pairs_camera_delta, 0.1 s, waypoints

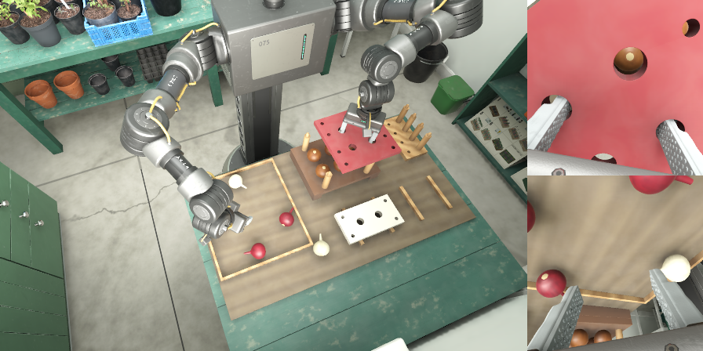R -79 121 999, 25 3 97, -86 -44 24, 68. L 307 -130 1045, 0 47 88, -92 -35 19, 85. Base. Camera 1068, 0 -48 -88

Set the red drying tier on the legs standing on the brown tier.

R: position x=+0 y=+0 z=+0 rotation rx=-0.4 ry=+0.1 rz=-0.7 | L: position x=-29 y=+6 z=+16 rotation rx=-0.6 ry=-0.1 rz=-0.2 grip=-11 | base forward=+0 left=+0 turn_left=+0.0
